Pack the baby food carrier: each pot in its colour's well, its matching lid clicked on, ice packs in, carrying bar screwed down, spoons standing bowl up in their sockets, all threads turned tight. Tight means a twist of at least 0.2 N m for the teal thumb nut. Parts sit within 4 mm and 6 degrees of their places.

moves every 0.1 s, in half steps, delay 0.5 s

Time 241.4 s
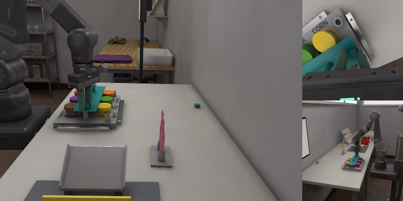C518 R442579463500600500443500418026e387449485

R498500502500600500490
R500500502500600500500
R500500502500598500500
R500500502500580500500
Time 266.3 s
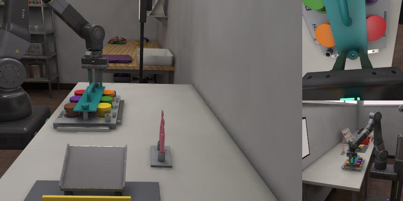C518 R438579531500600500402500480033e383450505

R500500498500392500500
R500498498498392500500
R500498500498392500500
R498500500500394500500
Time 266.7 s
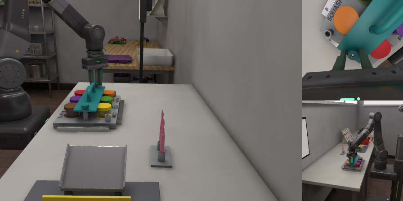C518 R438579531500600500448501415033e383450505

R498500498500394500500
R500500498500392500500
R500498500500392500500
R500498500500392500500
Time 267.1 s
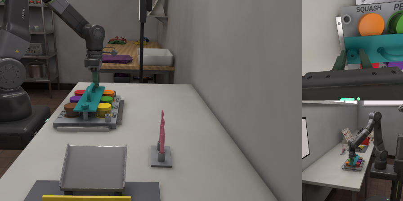C518 R438579531500600500527500404033e383450506

R498500498500392500500
R498500498500392500500
R500500498500392500500
R500498500500392500500
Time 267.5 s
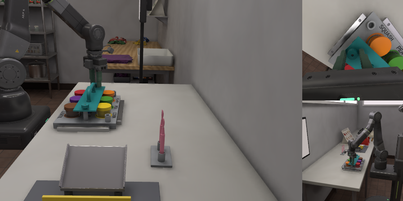C518 R438579531500600500589500454033e383450505

R500500500500392500500
R498500500500392500500
R498500498500392500500
R500498498500392500500
